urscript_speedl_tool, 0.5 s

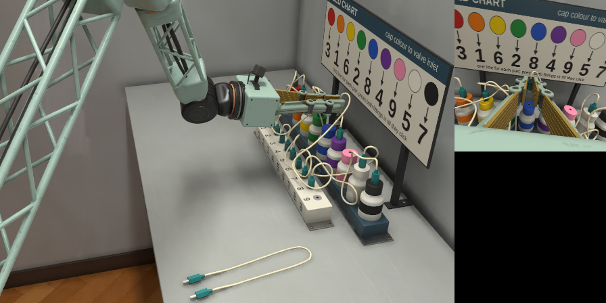R 254 593 1146, 96 16 23, 23 0 -97, 14. Base. Camera 1630, 0 54 84, 100 1 0

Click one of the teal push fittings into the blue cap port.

speedl(in_tool([-0.046, 0.016, -0.078, 0.00, 0.00, 0.00]), a=5)
rq_move(254)
set_base([0.000, 0.000, 0.000])
